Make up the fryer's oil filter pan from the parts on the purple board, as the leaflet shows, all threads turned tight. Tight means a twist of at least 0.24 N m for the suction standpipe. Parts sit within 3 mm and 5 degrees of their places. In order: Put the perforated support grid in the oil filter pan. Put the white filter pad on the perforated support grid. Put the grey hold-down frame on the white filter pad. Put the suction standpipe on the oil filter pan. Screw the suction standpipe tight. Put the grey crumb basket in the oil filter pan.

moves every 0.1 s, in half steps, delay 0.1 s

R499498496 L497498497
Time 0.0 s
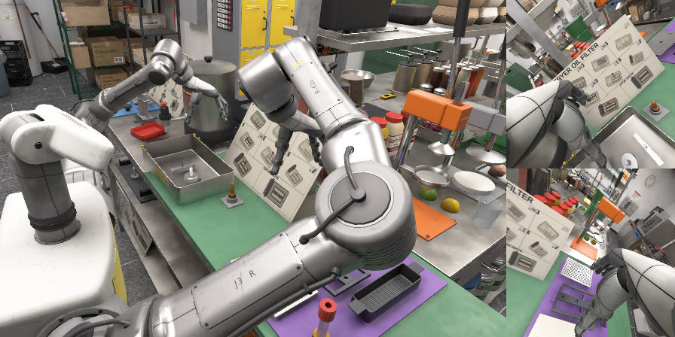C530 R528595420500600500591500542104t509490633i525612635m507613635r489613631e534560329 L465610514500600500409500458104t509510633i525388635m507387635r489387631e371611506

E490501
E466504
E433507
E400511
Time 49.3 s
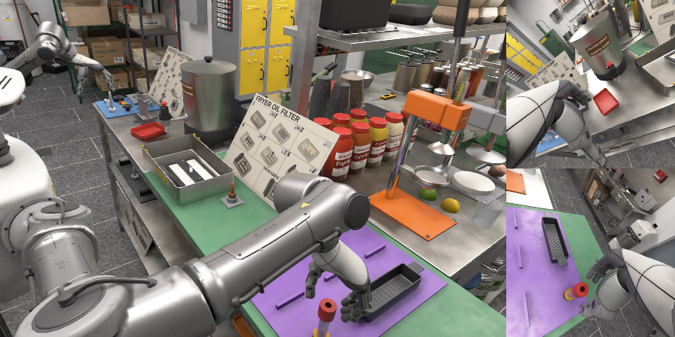C530 R540631359483598505595518473050t513518634i525584636m506584635r488584632e462581302 L353609572500600500428500430104t509510633i525388635m507387635r489387631e266611533

R503516503
R506534506501500498500
R506538506
R501530503
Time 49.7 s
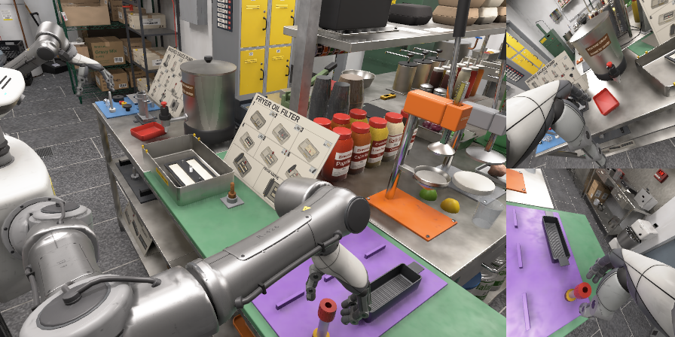C530 R541634360483598505595517473050t513518634i525584636m506584635r488584632e463581303 L353609572500600500428500430104t509510633i525388635m507387635r489387631e266611533

R498526499
R499524497
R499514497
hold
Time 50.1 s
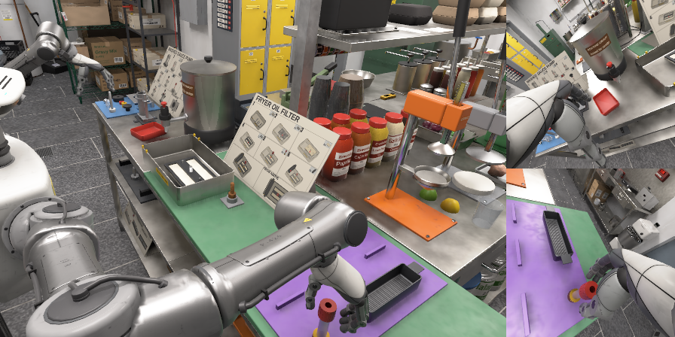C530 R541641360483599505595517473050t513518634i525584636m506584635r488584632e463581303 L353609572500600500428500430104t509510633i525388635m507387635r489387631e266611533

hold
Rt500502500i500498500m500498500r500498500
Rt501505500i500495500m500495500r500495500
Ri500495500m500495500r500495500
Rt501505500i500495500m500495500r500495500
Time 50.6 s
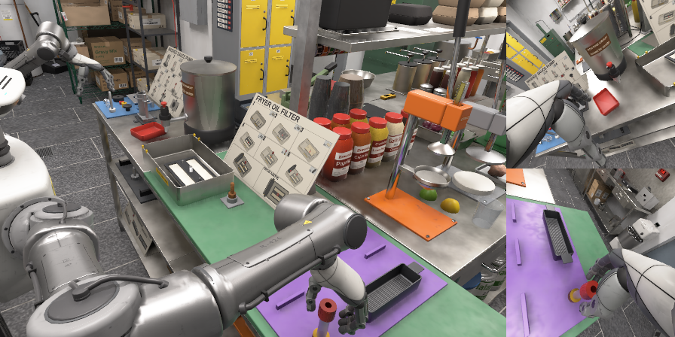C530 R541641360484599505595517473044t514520634i525580636m506581635r489581632e463581303 L353609572500600500428500430104t509510633i525388635m507387635r489387631e266611533

Rt501504500i500495500m500495500r500495500
Rt501504500i500495500m500495500r500495500
Rt501504500i500495500m500495500r500494500
Rt501504500i500495500m500495500r500494500
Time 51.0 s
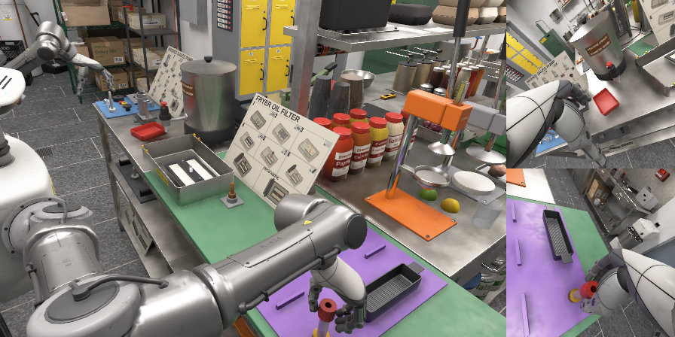C530 R541641360484599505595517473033t514525634i525574636m506575635r489575632e463581303 L353609572500600500428500430104t509510633i525388635m507387635r489387631e266611533

Rt501504500i500495500m500495500r500494500
Rt500499500i500494500m500495500r500494500
Ri500494500m500499500r500494500
Rt501505499i499498499m500499499
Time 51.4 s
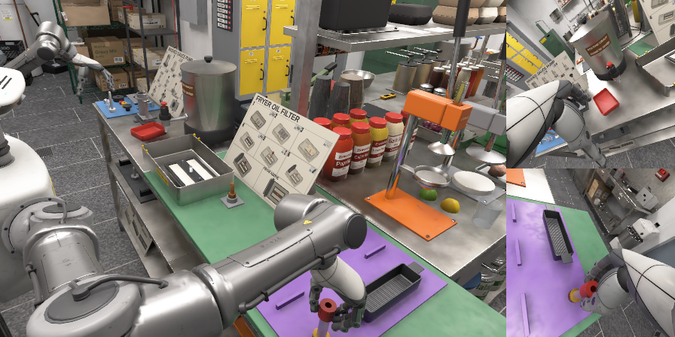C530 R541641360484599505595517473027t514526634i525569636m506570636r489568632e463581303 L353609572500600500428500430104t509510633i525388635m507387635r489387631e266611533

Rt502514497i499497498m500499499
Rt502517496i499496498m500497498
Rt501513497m500496499
Rt501511497i499493498m500495498
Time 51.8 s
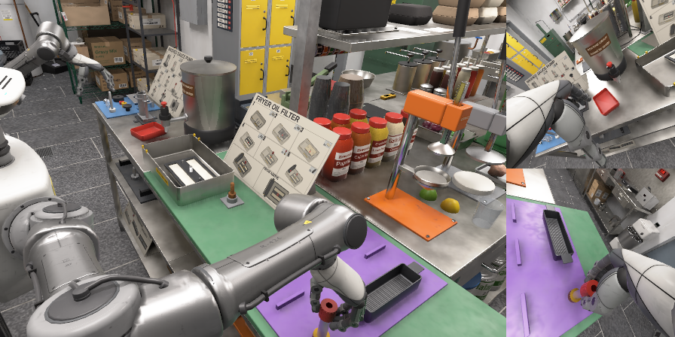C530 R541641360484599505595517473025t515529634i525570635m506571635r489564632e463581303 L353609572500600500428500430104t509510633i525388635m507387635r489387631e266611533

Rt501510498
Rt501511498
Rt500511498
R498496499t501511498m500495499
R498484499t500511497
R497472501t500511497
R488458515t501513497i499492498m500494498
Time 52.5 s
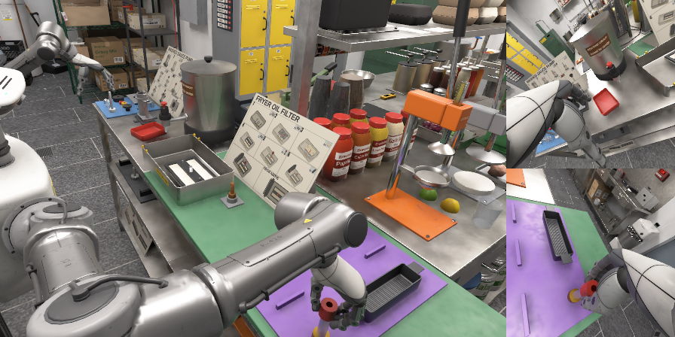C530 R542640360484599505595517473025t515529634i525569635m506571636r489564632e463581303 L353609572500600500428500430104t509510633i525388635m507387635r489387631e266611533

R477452534t500511497i499493498m500495498
R461458560500498500500t500512497i499492498m500494498
R449470584500496500500t501514497i499491498
R443478594500494500500t501516496i499490497m500493497
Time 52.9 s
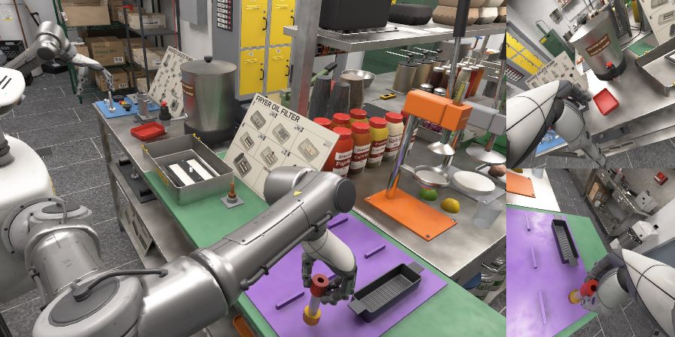C530 R536632369484599505595517473024t515529634i525569635m507571636r489564632e465581304 L353609572500600500428500430104t509510633i525388635m507387635r489387631e266611533

R440482595t501516496
R440484595499496502500t501515496
R440484595499494502500t501516495
R440484595t501516496
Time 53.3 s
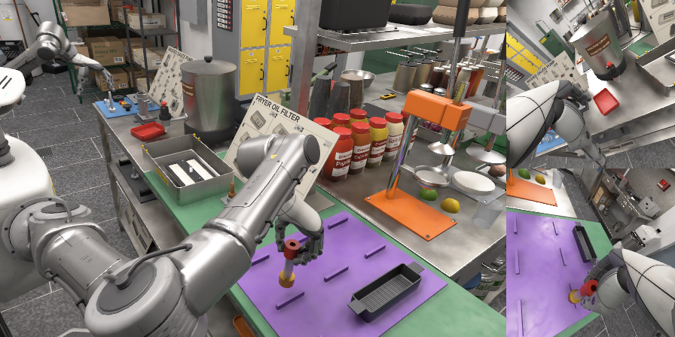C530 R524628390484599504596516476024t515529634i525569635m507570635r489564632e474583311 L353609572500600500428500430104t509510633i525388635m507387635r489387631e266611533

R440486595501496503500t501516496e562504571
R442488596501494503500t500515496
R442486596500494500500t500516496
R440488595500496500500t500516496
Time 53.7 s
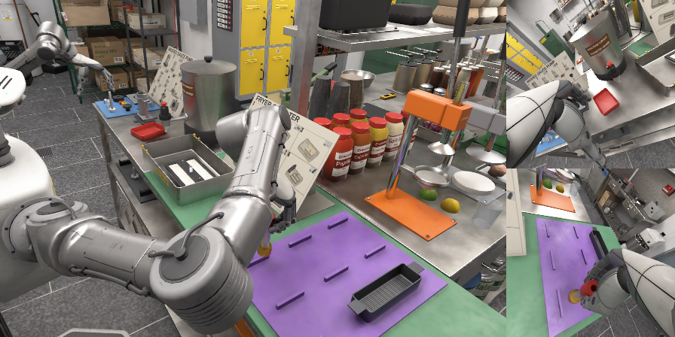C530 R512626411484599504597517480024t515529634i525569635m507570635r489564632e487584325 L353609572500600500428500430104t509510633i525388635m507387635r489387631e266611533

R440486595502496501500t500516496
R441488593501494503500t500516496e539486605
R441488593499494502500t500516496e523464606
R441486593500494500500t500516496e509448605
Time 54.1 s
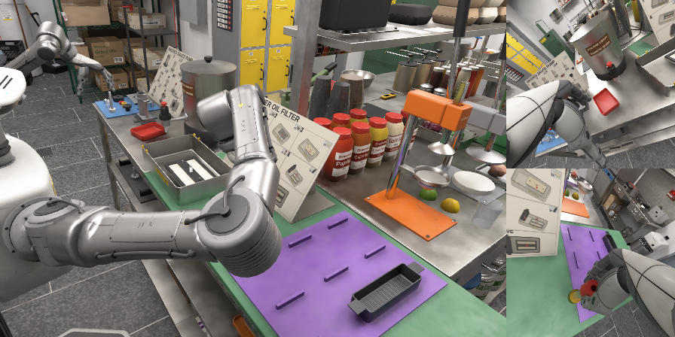C530 R499624431483599503597517483024t515529634i525569635m507570635r489564632e497583347 L353609572500600500428500430104t509510633i525388635m507387635r489387631e266611533

R441486593t500516496e497442603
R441486593502496501500t500516495i499491497e490444605
R441488593502494501500t500516495e484446605
R443488592t500516496e481460606
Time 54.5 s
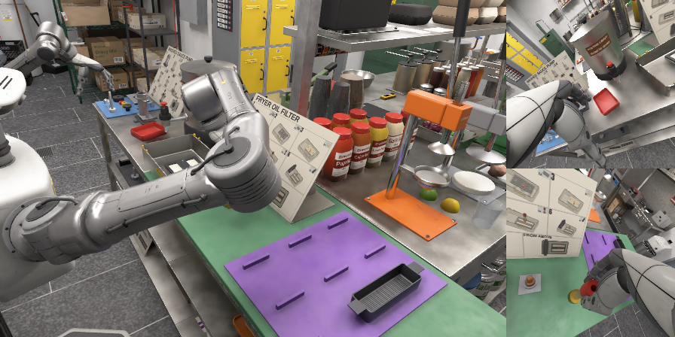C530 R487621452483599502598517486024t515530634i526569635m507570635r489564632e498571369 L353609572500600500428500430104t509510633i525388635m507387635r489387631e266611533

R443488592502496501500t500515496e475464604
R443490592502496501500t500515496e467464603
R442488592502494501500t500515496e463472602
R442490592502494501500t500516496e463488602
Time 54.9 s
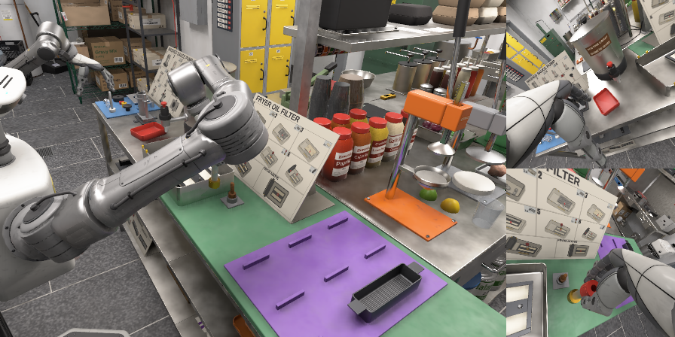C530 R475620473483599501598517489024t515529634i526569635m507570635r489564632e492562392 L353610572500600500428500430104t509510633i525388635m507387635r489387631e266611533

R443492592t500516496
R443498592502496501500t500515496
R442504590502494501500t500515496
R443512588503494499500t501515496
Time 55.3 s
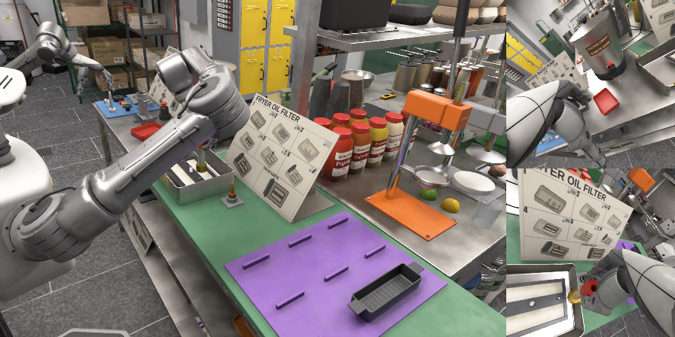C530 R463619493483599500598517492024t515529634i526569635m507570635r489564632e484560414 L353610572500600500428500430104t509510633i525388635m507387635r489387631e266611533

R447518583t501516496i498492498
R457520565504496501500t501516496
R472518543t501515496
R487508519t500515496i499491497m499492497
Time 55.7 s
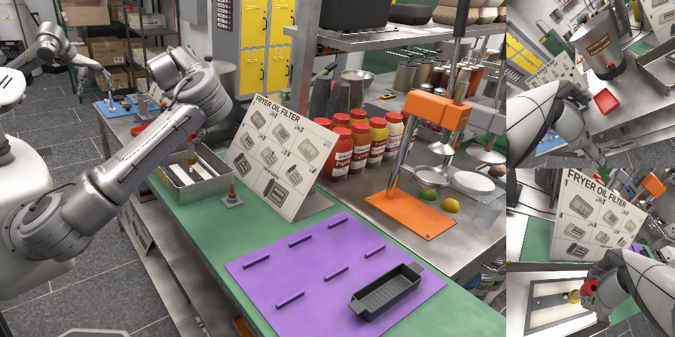C530 R452623510483599500598517495024t515530634i525569636m507571635r489564632e474563432 L353610572500600500428500430104t509510633i525388635m507387635r489387631e266611533

Rt500515496
Rt500515496
R501498496t500515496
Rt500515496
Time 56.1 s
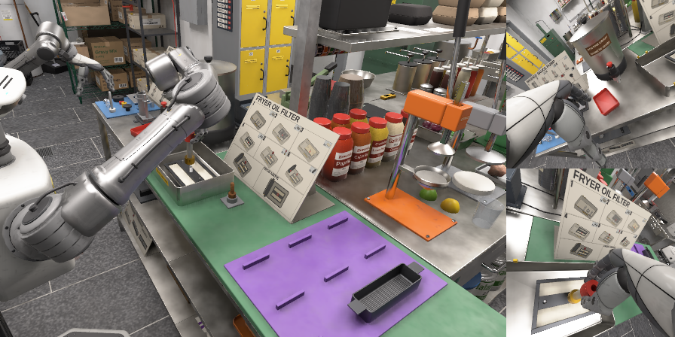C530 R451624511483598501598517496024t515530634i526569635m506570635r489564632e473564434 L353609572500600500428500430104t509510633i525388635m507387635r489387631e266611533

Rt500515496
Rt500515496
Rt500515496
Rt500515496
Rt500515496
R502496494t500515496
